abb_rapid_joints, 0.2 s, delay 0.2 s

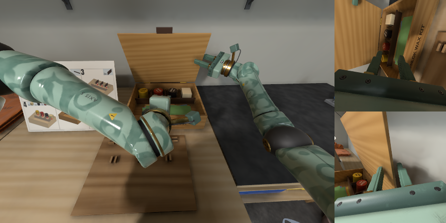R joints 78 16 -18 49 122 -60 -78, 802 -151 247, 60 80 9, 71 -58 40, 33. L joints 123 15 -106 130 72 -114 62, 522 7 175, 89 -12 -43, -43 5 -90, 39. Torso joints 197. Base. Head 0 42. Camera 215 0 436, 74 0 -67, 0 -100 0
T_ROB_R: MoveAbsJ [78.1,15.8,-18.1,48.7,122.2,-59.6,-78.2], vmax, fine, tool0;
T_ROB_R: g_MoveTo 33.1;
T_ROB_L: MoveAbsJ [122.7,15.3,-106.2,130.5,72.5,-114.3,61.6], vmax, fine, tool0;
T_ROB_L: g_MoveTo 38.8;
Set_torso [196.8];
Set_base [0.0,0.0,0.0];
Set_head [0.1,41.9];

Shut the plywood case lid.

T_ROB_R: MoveAbsJ [76.5,16.5,-16.0,49.5,126.2,-67.8,-84.8], vmax, fine, tool0;
T_ROB_R: g_MoveTo 30.1;
Set_base [0.0,-0.2,0.0];
